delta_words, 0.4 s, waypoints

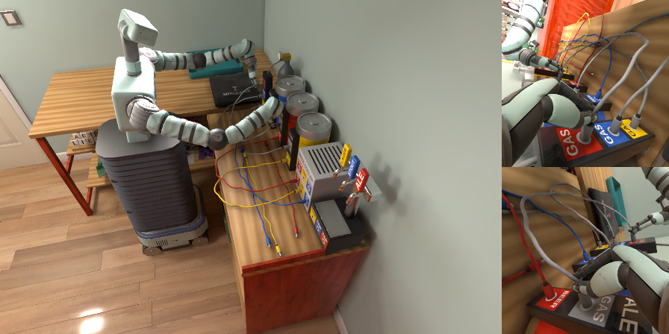R 100 970 1220, 35 93 9, -43 7 90, 0, tips 14 32 105, 22 44 106, 6 46 106. L 26 925 1513, 36 93 7, -1 -7 100, 0, tips 15 -36 104, 21 -44 106, 6 -44 105. Base. Camera 1114, -1 72 69, 100 1 0

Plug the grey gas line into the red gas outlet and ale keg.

R left 2 down 1 close 1t500507496i498501498m499499497 L right 3 away 1 tipaway 0t498497497i498500498m500498498 B500500500
